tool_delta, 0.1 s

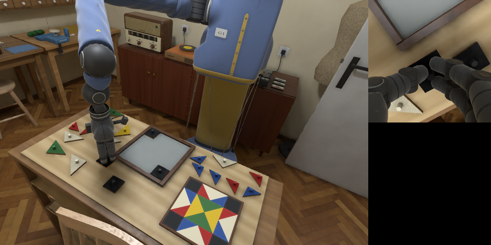R -231 578 530, -1 100 0, 40 0 -92, 3, tips 0 -14 176, 15 9 178, -15 14 178. Base. Camera 663, 6 60 80, 100 -9 0

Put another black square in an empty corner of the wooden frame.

R548475497500501499497t500502499i500501500m500497499 B500500500
